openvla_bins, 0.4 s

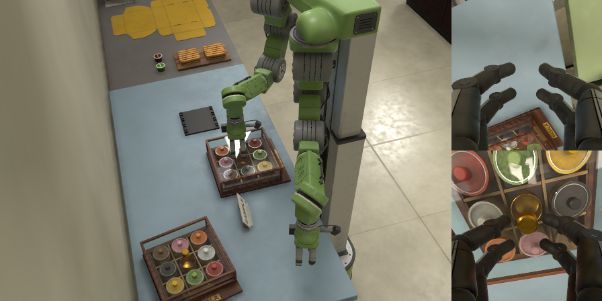R 45 1 1865, 7 72 69, 6 69 -72, 37, tips 18 -26 146, 18 27 146, -18 25 146, -18 -24 146. L 231 304 1457, 6 71 70, -11 70 -70, 28, tips 19 22 147, 18 -22 147, -18 -21 147, -18 21 147. Base. Camera 1408, -7 -71 -70

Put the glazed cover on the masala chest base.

126 114 115 128 129 129 73 128 128 128 128 128 128 128 128 128 128 128 128 128 128 128 128 128 128 56 128 128 128 128 128 128 128 128 128 128 128 128 128 128 128
